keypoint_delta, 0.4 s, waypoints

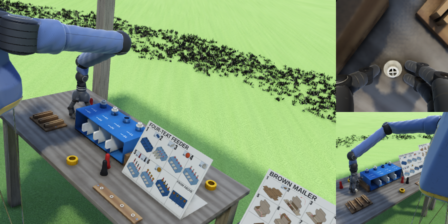R -406 1067 2031, 0 100 0, -99 0 13, 52, tips 0 -38 177, 15 36 178, -15 37 178. Base. Camera 1093, 6 43 90, 99 -14 0

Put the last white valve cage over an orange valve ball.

R500506498505501501496501502t500500500i500500500m500500500 B500500500
